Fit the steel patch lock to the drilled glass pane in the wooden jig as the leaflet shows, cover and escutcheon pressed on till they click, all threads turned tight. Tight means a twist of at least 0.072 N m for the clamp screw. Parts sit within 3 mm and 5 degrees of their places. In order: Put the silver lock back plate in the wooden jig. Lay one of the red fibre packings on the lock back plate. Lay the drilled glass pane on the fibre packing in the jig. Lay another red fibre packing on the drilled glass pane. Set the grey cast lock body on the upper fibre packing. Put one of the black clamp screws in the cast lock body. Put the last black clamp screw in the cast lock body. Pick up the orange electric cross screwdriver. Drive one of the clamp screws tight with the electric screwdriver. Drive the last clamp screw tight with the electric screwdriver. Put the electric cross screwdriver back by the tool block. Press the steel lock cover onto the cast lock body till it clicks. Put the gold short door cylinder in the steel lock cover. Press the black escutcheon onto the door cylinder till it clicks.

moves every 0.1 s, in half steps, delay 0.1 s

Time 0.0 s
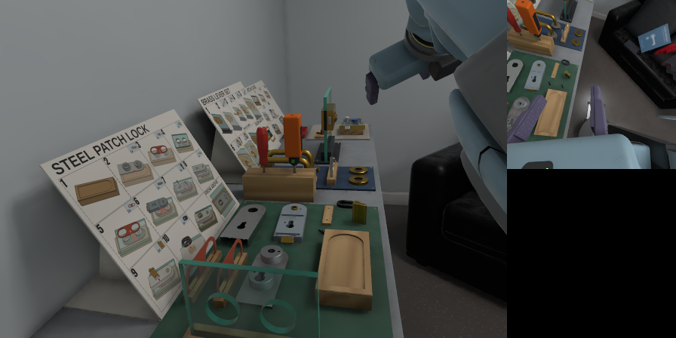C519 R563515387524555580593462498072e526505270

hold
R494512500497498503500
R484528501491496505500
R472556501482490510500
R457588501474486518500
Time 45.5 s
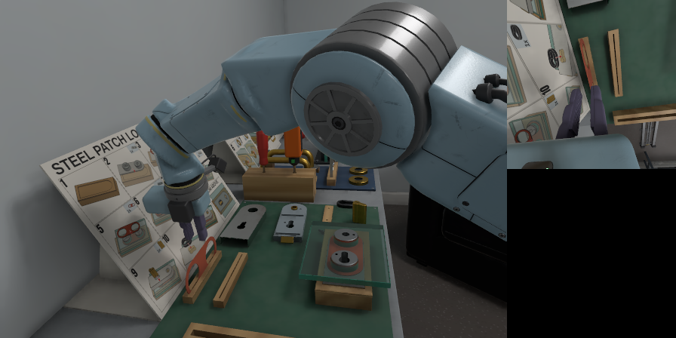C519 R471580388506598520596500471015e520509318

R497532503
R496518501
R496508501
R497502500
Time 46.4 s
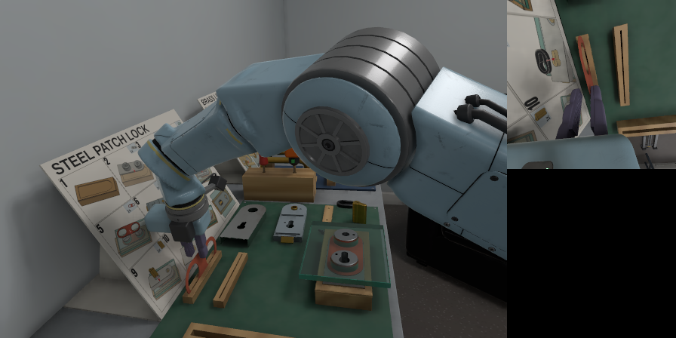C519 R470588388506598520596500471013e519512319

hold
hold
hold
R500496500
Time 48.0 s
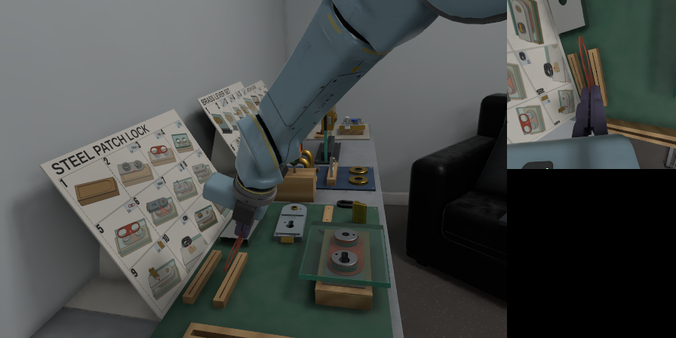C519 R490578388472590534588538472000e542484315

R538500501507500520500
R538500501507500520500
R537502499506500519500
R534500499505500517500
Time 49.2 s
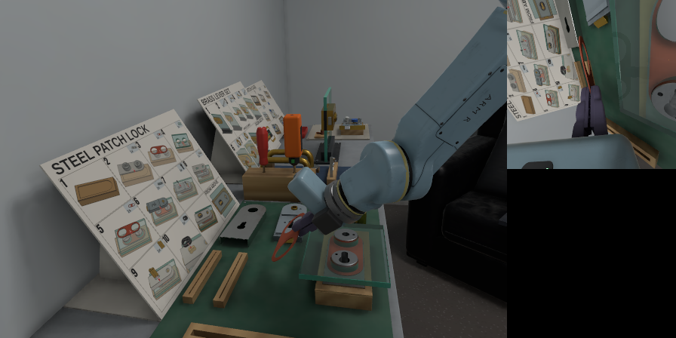C519 R517578388436561546560578481000e603487342

R568502495508496536500e625562528
R580500496509496543500e638576522
R575498494509496540500e624576512
R556500493507496532500e599568505
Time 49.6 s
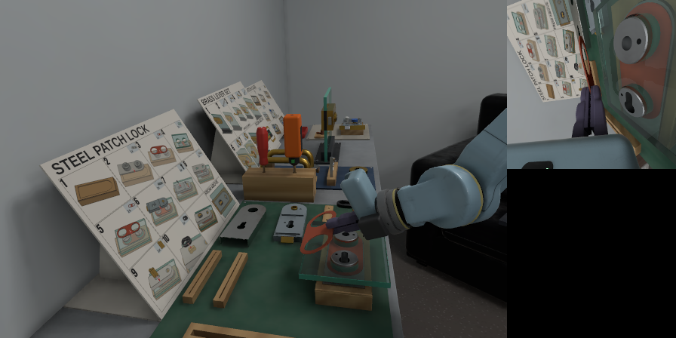C519 R531578387422540548539591487000e624497346

R534502496505496520500
R523502498504498513500
R513502499
R506502500500500503500
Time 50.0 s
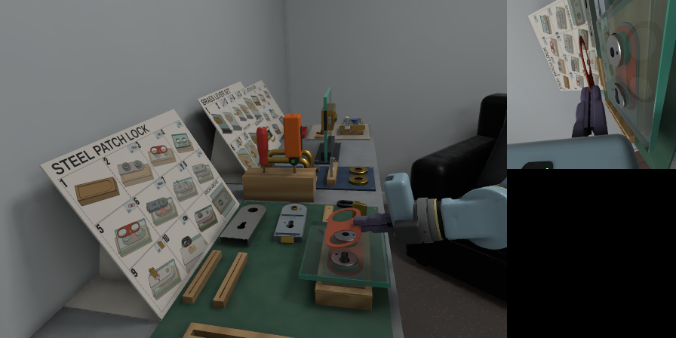C519 R540577386416524548523597492000e640508347

hold
hold
R501502499
hold
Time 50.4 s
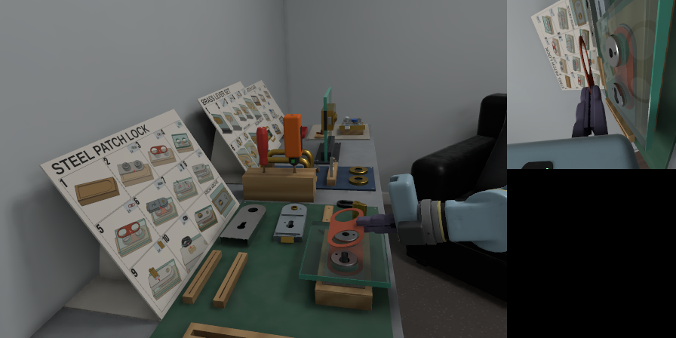C519 R540577386415523548522597492000e642510347

hold
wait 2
R499506501
R496514501
R496522501
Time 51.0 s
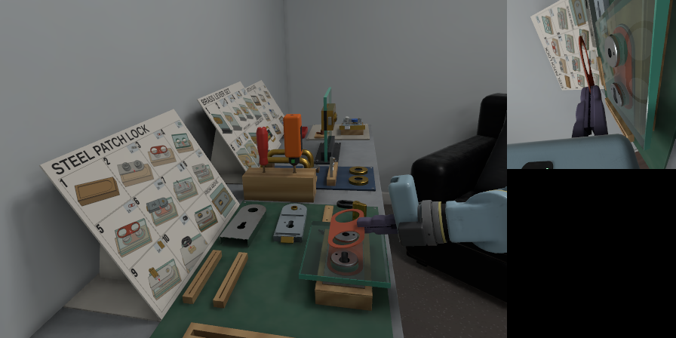C519 R540578386415523548522597492000e642510347

R496526501501500499500
R497522500
R499518501
R500514500
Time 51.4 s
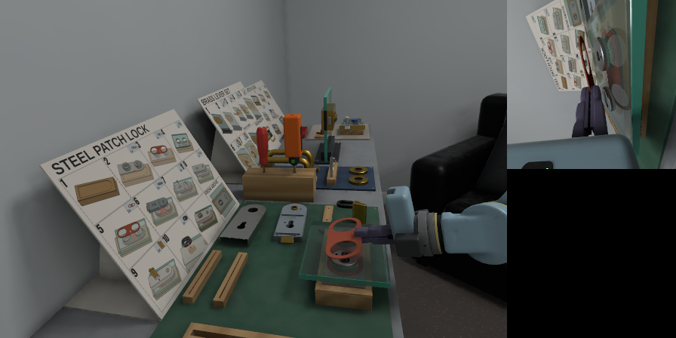C519 R540583386415523548522597493000e640515350

R500512500
R500508500
R500506500
hold
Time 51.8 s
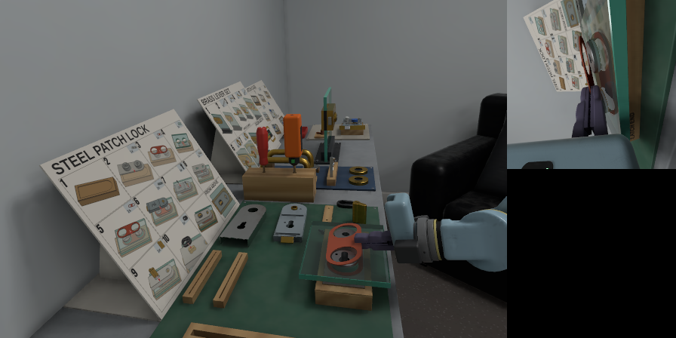C519 R540586386415523548522597493000e640516351

hold
hold
R500500500500500500510
hold
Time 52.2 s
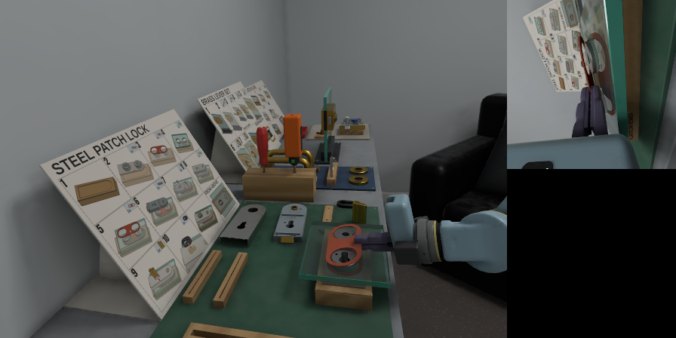C519 R540586386415523548522597493002e640516351

hold
hold
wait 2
R504500499
R513500496
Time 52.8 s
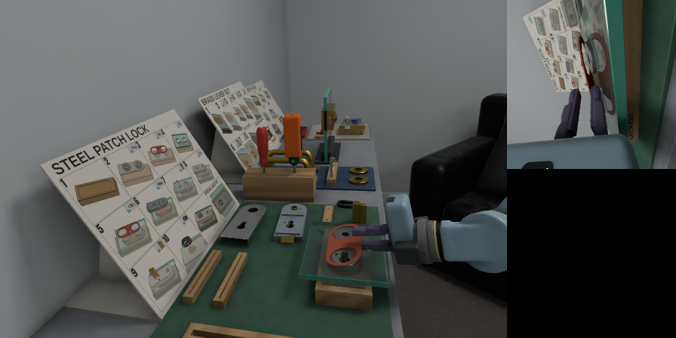C519 R540586386415523548522597493016e640516351

R523500493
R529498490
R532492490
R526484493499500499500e525484474
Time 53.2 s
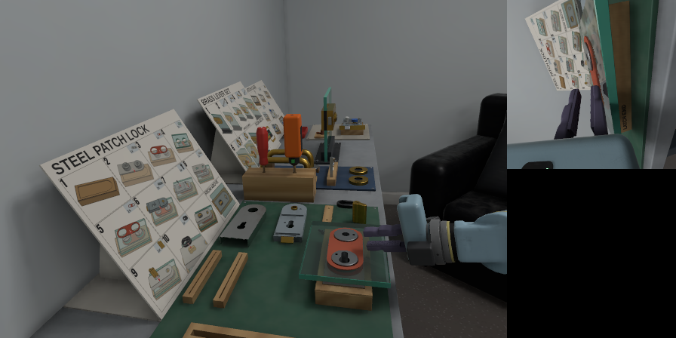C519 R545586384415523548522597493016e644516349

R511476498495504488500e492448473
R496472501488508478500e451410472
R479476503483510467500e414388470
R474486507481512458500
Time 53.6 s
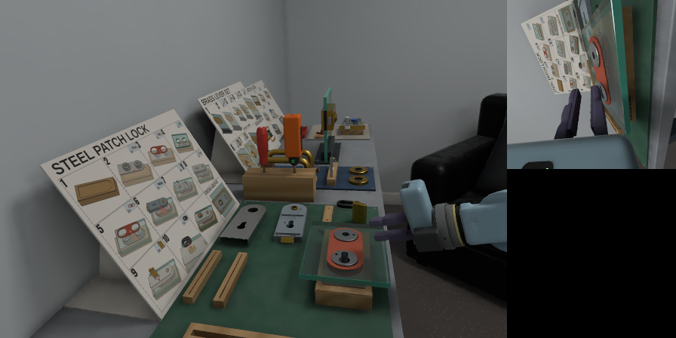C519 R546580384421535550533593486016e642505343

R473490508481512458500
R476490506482512462500
R481490506485512465500
R478490506485510465500
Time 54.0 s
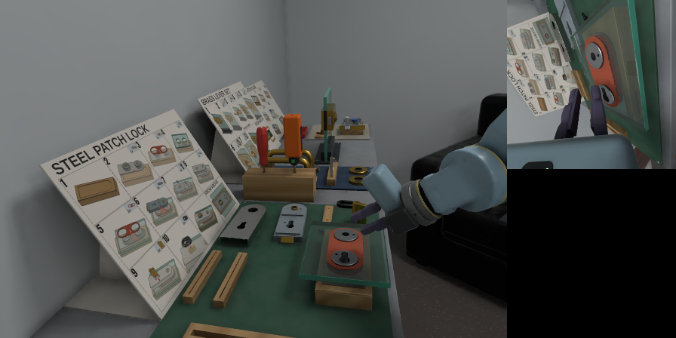C519 R541578386440563548556577470016e616482335

R483492505486510470500
R486492505487508474500
R487494504488508478500
R487494504490508477500
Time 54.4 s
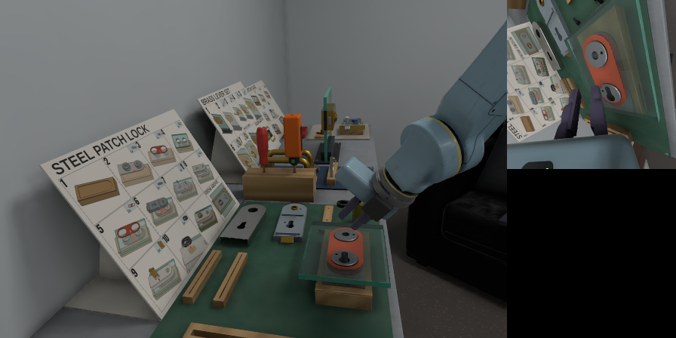C519 R537577387458579544569559459016e594473325

R486494502490506477500
R489492502490506480500
R490494504490506480500
R491494502494506484500
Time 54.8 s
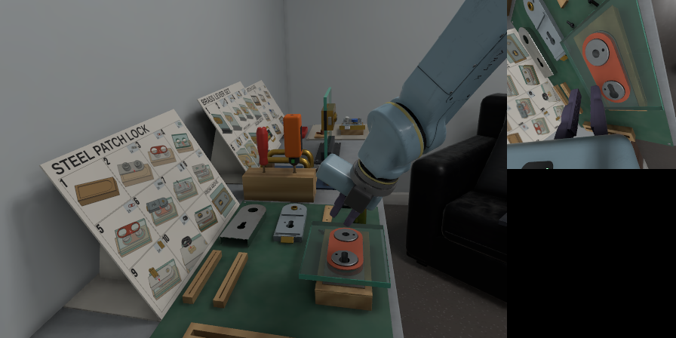C519 R534575387476589538576542450016e575471317

hold
hold
hold
hold
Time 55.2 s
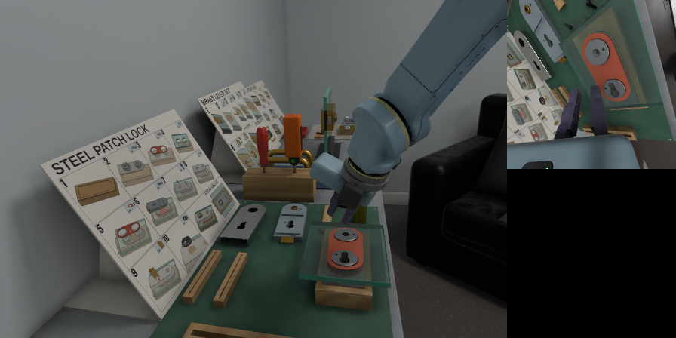C519 R533575387479590538576539449016e572471316

B503495500
B509484500
B516471500
B521462499
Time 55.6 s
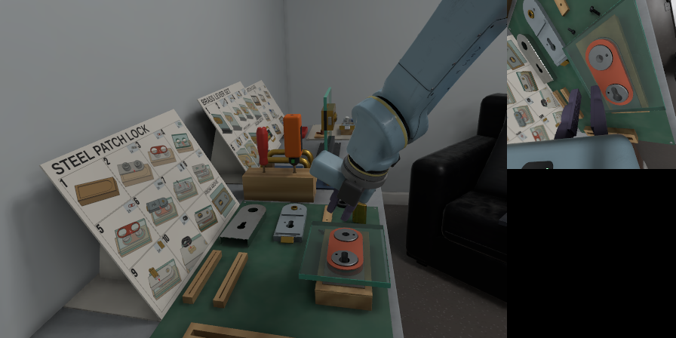C519 R535575392479590538576539449016e573471319

B522461499
B518468500
B510482500
hold
